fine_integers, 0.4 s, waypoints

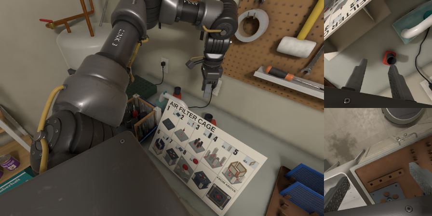R 343 -391 1240, 0 0 -100, 0 100 0, 110. L 556 381 1193, 0 -1 -100, 64 77 0, 40. Base. Head 54 43. Camera 99 67 1585, 43 59 -69, 81 -59 0
34295,-39062,123974,-12,-31402,2,11000,55553,38073,119255,10604,29522,-68,3991,0,0,0,9438,7545

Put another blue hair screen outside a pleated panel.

34249,-39078,123978,-10,-31402,3,11000,55509,38047,119293,10604,29515,-51,3991,2,0,-2470,9417,7546
